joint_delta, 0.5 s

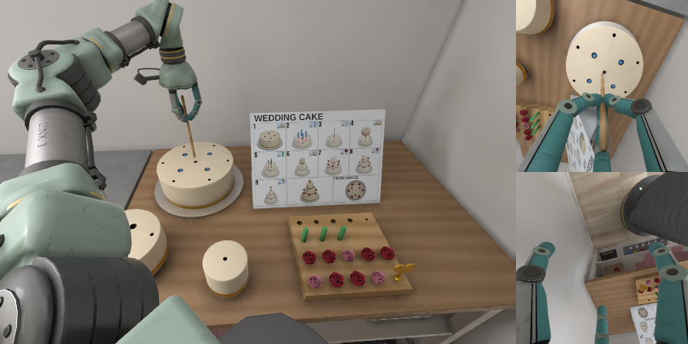R joints -17 130 29 110 -83 99 94, 385 -350 358, 0 0 -100, 0 100 0, 142, tips 0 -82 147, 71 41 147, -71 41 147. L joints 128 72 -119 63 -127 126 34, 425 638 277, 0 -1 -100, 1 100 -1, 2, tips 0 10 146, 7 -3 146, -8 -4 146. Torso joints 361. Base. Head 42 40. Camera 87 59 606, 57 51 -64, 67 -74 0

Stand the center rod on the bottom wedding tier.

L481506504491505482507498t500488493i487508491m514509490 E499500
